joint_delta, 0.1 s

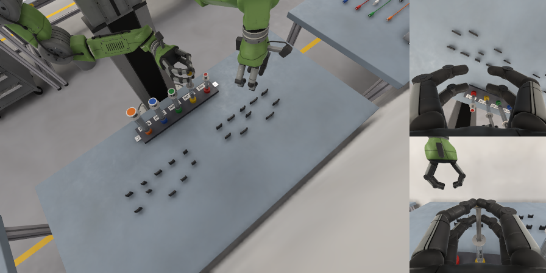R joints -67 -38 34 90 66 73 -15, 420 29 180, 100 8 2, 8 -100 0, 0, tips 19 -8 146, 18 5 146, -18 12 148, -18 -9 148. L joints -6 4 70 39 125 136 -113, 588 161 197, 12 5 -99, 41 -91 1, 30, tips 18 23 131, 18 -23 131, -18 -24 131, -18 23 130. Torso joints 800. Base. Camera 817 -165 675, -33 18 -93, 62 78 -7

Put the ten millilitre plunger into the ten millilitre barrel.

R488535453453399537578500t500503499i500496498m500491497r500508497 L500500500500500500500499t500500500i500500500m500500500r500499500 B500500500
